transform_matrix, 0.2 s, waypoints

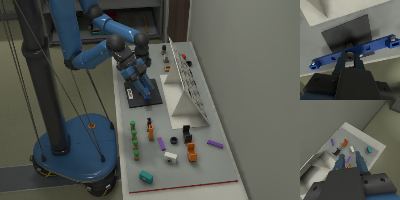R 393 -503 380, 50 -47 -73, -68 -73 0, 33. L 415 -128 139, 1 0 -100, -44 -90 0, 26. Base. Camera 257 -1551 1348, 10 71 -70, 99 -13 0
right matrix: 0.536 -0.683 0.496 0.393 -0.500 -0.730 -0.465 -0.503 0.680 0.001 -0.733 0.380; gripper: 0.033
left matrix: 0.897 -0.443 0.009 0.415 -0.443 -0.897 -0.002 -0.128 0.009 -0.002 -1.000 0.139; gripper: 0.026
base: 0.000 0.000 0.000

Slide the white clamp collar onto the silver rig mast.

left matrix: 0.896 -0.443 0.012 0.415 -0.443 -0.897 -0.002 -0.128 0.012 -0.004 -1.000 0.130; gripper: 0.016
